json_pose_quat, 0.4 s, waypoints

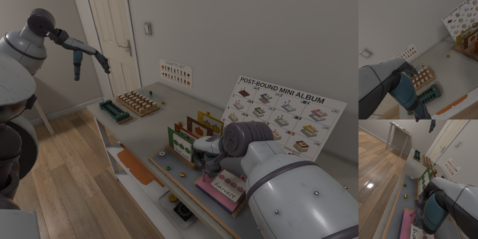R 601 -106 870, 1 4 -100, 21 98 4, 3, tips 23 40 134, 27 71 136, 9 56 79. L 490 527 1083, 0 0 -100, -100 0 0, 119, tips 21 14 152, 30 -130 154, 6 -130 154. Base. Camera 279 -374 1353, 53 65 -55, 76 -65 -3
{"right": {"position": [0.601, -0.106, 0.870], "rotation": [0.004, 0.105, 0.994, 0.020], "gripper": 0.003, "thumb": [0.023, 0.040, 0.134], "index": [0.027, 0.071, 0.136], "middle": [0.009, 0.056, 0.079]}, "left": {"position": [0.490, 0.527, 1.083], "rotation": [0.000, -0.707, 0.707, 0.000], "gripper": 0.119, "thumb": [0.021, 0.014, 0.152], "index": [0.030, -0.130, 0.154], "middle": [0.006, -0.130, 0.154]}, "base": [0.000, 0.000, 0.000]}

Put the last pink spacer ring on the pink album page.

{"right": {"position": [0.602, -0.106, 0.866], "rotation": [0.003, 0.112, 0.993, 0.019], "gripper": 0.000, "thumb": [0.025, 0.052, 0.128], "index": [0.029, 0.060, 0.131]}, "left": {"position": [0.490, 0.526, 1.084]}}
